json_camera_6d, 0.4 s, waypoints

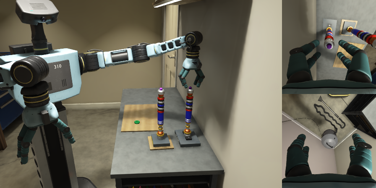R -268 148 588, 2 93 36, 74 -26 62, 112, tips 19 -66 131, 19 66 131, -19 66 131, -19 -66 131. L 250 -50 1031, 3 93 36, -99 8 -13, 46, tips 19 31 131, 19 -31 131, -19 -31 131, -19 31 131. Base. Camera 658, -2 -93 -36
{"right": {"position": [-0.268, 0.148, 0.588], "rotation": [-0.672, -0.257, 0.695, 0.741, -0.257, 0.621], "gripper": 0.112, "thumb": [0.019, -0.066, 0.131], "index": [0.019, 0.066, 0.131], "middle": [-0.019, 0.066, 0.131], "ring": [-0.019, -0.066, 0.131]}, "left": {"position": [0.250, -0.050, 1.031], "rotation": [0.152, 0.350, -0.924, -0.988, 0.078, -0.133], "gripper": 0.046, "thumb": [0.019, 0.031, 0.131], "index": [0.019, -0.031, 0.131], "middle": [-0.019, -0.031, 0.131], "ring": [-0.019, 0.031, 0.131]}, "base": [0.000, 0.000, 0.000]}

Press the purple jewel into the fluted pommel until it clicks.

{"right": {"position": [-0.268, 0.148, 0.588], "rotation": [-0.672, -0.258, 0.694, 0.741, -0.258, 0.620], "gripper": 0.112, "thumb": [0.019, -0.066, 0.131], "index": [0.019, 0.066, 0.131], "middle": [-0.019, 0.066, 0.131], "ring": [-0.019, -0.066, 0.131]}, "left": {"position": [0.250, -0.037, 1.035], "rotation": [0.151, 0.352, -0.924, -0.988, 0.076, -0.133], "gripper": 0.046, "thumb": [0.019, 0.031, 0.131], "index": [0.019, -0.031, 0.131], "middle": [-0.019, -0.031, 0.131], "ring": [-0.019, 0.031, 0.131]}, "base": [0.000, 0.000, 0.000]}
